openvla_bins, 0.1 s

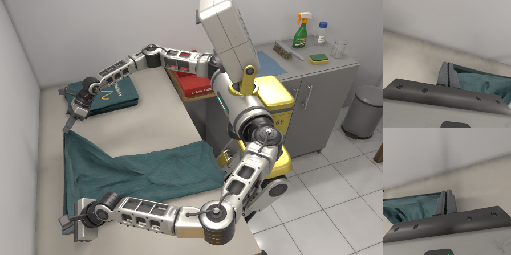R -508 9 1226, -54 84 10, -44 -38 81, 2. L -371 307 903, -74 47 49, -20 -84 51, 2. Base. Camera 1748, -1 -73 -68

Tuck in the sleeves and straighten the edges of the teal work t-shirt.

127 126 127 132 115 125 0 128 128 126 121 134 137 8 128 128 128
